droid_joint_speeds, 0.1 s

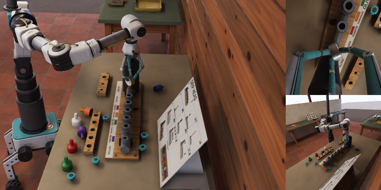R joints 100 72 -82 83 -90 102 44, 540 -462 151, 0 0 -100, -84 54 0, 17, tips 0 -14 198, 19 12 199, -9 0 196. Torso joints 269. Base. Camera 132 -1836 1024, 27 78 -56, 95 -31 2

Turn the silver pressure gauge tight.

[-0.04, 0.01, 0.05, 0.00, -0.01, 0.01, 1.01, 0.99, 0.000, -0.011, 0.001, 0.000, 0.000, 0.000, 0.000, 0.000, 0.000, 0.000, 0.000, 0.000, 0.00]
